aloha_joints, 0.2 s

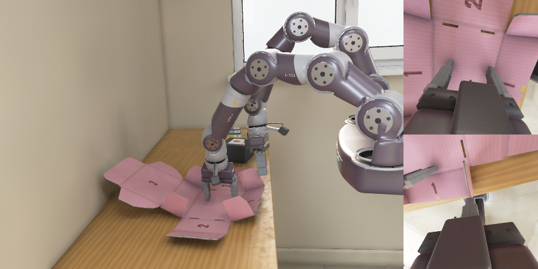R joints -9 22 36 99 17 29 -5, 380 -106 77, -11 13 -99, -2 -99 -12, 0. L joints -18 52 23 72 32 32 -100, 501 -17 19, 0 -29 -96, -100 1 0, 79. Torso joints 750. Base. Camera 186 1190 554, 28 -93 -25, -96 -28 -6
[-0.308, 0.905, 0.398, 1.263, 0.556, 0.555, -1.747, 0.84, -0.159, 0.392, 0.631, 1.725, 0.297, 0.504, -0.093, 0.00, 0.750, 0.000, 0.000, 0.000]

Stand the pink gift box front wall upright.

[-0.310, 0.922, 0.407, 1.254, 0.569, 0.545, -1.766, 0.85, -0.148, 0.463, 0.559, 1.624, 0.244, 0.615, -0.044, 0.00, 0.749, 0.000, 0.000, 0.000]
